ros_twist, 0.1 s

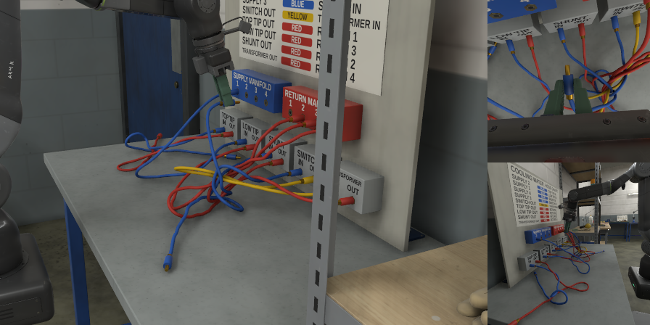R 604 13 230, 28 -4 -96, -12 -99 0, 13. Base. Camera 60 -1128 498, 44 84 -31, 89 -46 1

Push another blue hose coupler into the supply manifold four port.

twist: {linear: {x: 0.186, y: 0.089, z: -0.038}, angular: {x: 0.00, y: 0.02, z: 0.34}}
gripper: {position: 0.000}
cmd_vel: {linear: {x: 0.000, y: 0.000}, angular: {z: 0.00}}
